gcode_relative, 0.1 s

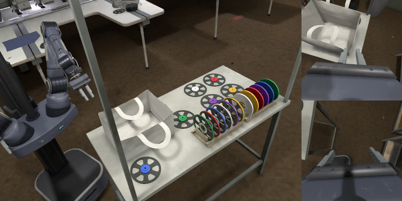R 377 -330 270, 38 -1 -92, -3 -100 0, 110. L 411 187 271, 64 -9 -77, -14 -99 0, 26. Base. Camera 1372 -366 1051, -52 57 -63, 79 60 -11

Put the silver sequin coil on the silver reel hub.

T1 G91 G1 X-0.8 Y0.8 Z0.5
T2 G91 G1 X-0.8 Y0.8 Z0.2
M100 (base) -10.8 29.9 -2.9
